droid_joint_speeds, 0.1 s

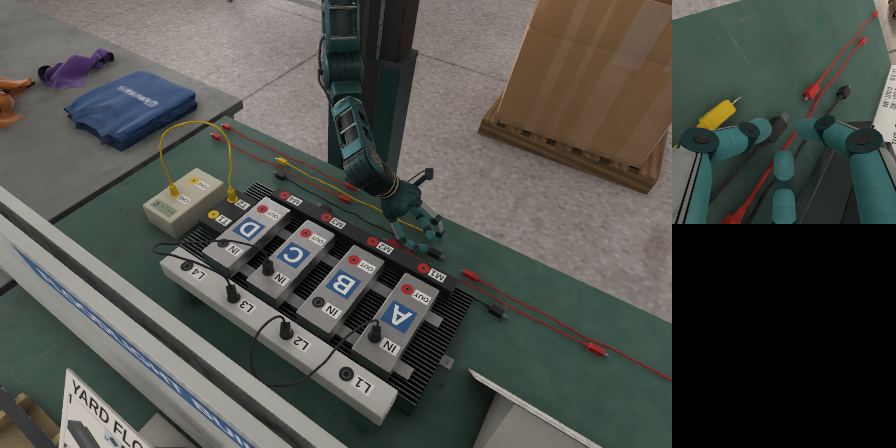R joints -44 11 69 42 -89 -4, 275 400 43, 2 77 -63, 87 29 39, 27, tips 0 -22 153, 19 11 153, -19 11 153. Torso joints 811. Base. Camera 918 548 769, -57 -36 -74, -55 83 3

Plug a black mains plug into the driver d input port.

[-0.05, 0.14, -0.40, 0.01, 0.23, -0.13, 0.82, 0.000, 0.000, 0.000, 0.000, 0.000, 0.000, 0.000, 0.000, 0.000, 0.000, 0.000, 0.000, 0.00]
